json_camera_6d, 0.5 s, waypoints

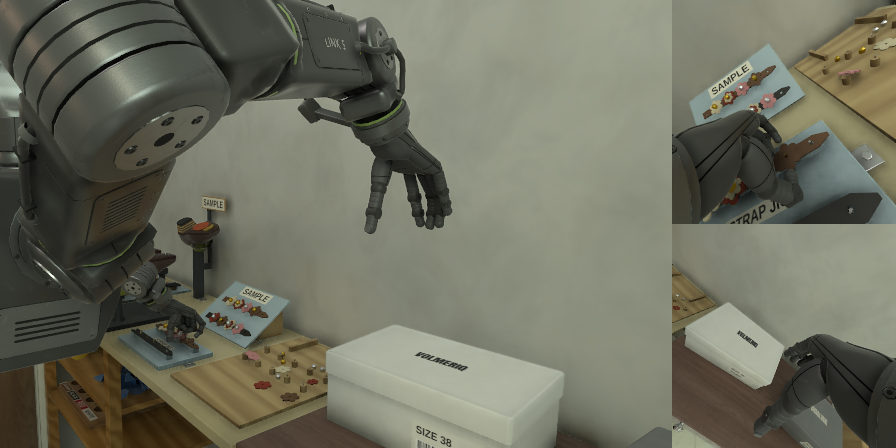R 76 -2 619, -3 99 13, 73 -7 68, 81, tips 13 -10 103, 18 89 104, 3 90 105, -11 90 102, -24 88 86. L -374 295 1283, 11 99 2, -70 9 -70, 26, tips 13 -13 90, 13 -65 92, 6 -37 62, -8 -34 55, -18 -33 50. Base. Camera 494, 2 -99 -13
{"right": {"position": [0.076, -0.002, 0.619], "rotation": [-0.683, -0.110, 0.722, 0.730, -0.068, 0.680], "gripper": 0.081, "thumb": [0.013, -0.010, 0.103], "index": [0.018, 0.089, 0.104], "middle": [0.003, 0.090, 0.105], "ring": [-0.011, 0.090, 0.102], "little": [-0.024, 0.088, 0.086]}, "left": {"position": [-0.374, 0.295, 1.283], "rotation": [0.702, -0.064, -0.710, -0.704, 0.093, -0.704], "gripper": 0.026, "thumb": [0.013, -0.013, 0.090], "index": [0.013, -0.065, 0.092], "middle": [0.006, -0.037, 0.062], "ring": [-0.008, -0.034, 0.055], "little": [-0.018, -0.033, 0.050]}, "base": [0.000, 0.000, 0.000]}

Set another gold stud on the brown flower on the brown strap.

{"right": {"position": [0.076, -0.002, 0.619], "rotation": [-0.683, -0.112, 0.722, 0.730, -0.068, 0.680], "gripper": 0.081, "thumb": [0.013, -0.010, 0.103], "index": [0.018, 0.089, 0.104], "middle": [0.003, 0.090, 0.105], "ring": [-0.011, 0.090, 0.102], "little": [-0.024, 0.088, 0.086]}, "left": {"position": [-0.303, 0.263, 1.258], "rotation": [0.696, -0.021, -0.718, -0.714, 0.084, -0.695], "gripper": 0.025, "thumb": [0.013, -0.013, 0.090], "index": [0.013, -0.065, 0.092], "middle": [0.006, -0.037, 0.062], "ring": [-0.008, -0.034, 0.055], "little": [-0.018, -0.032, 0.049]}, "base": [0.000, 0.000, 0.000]}
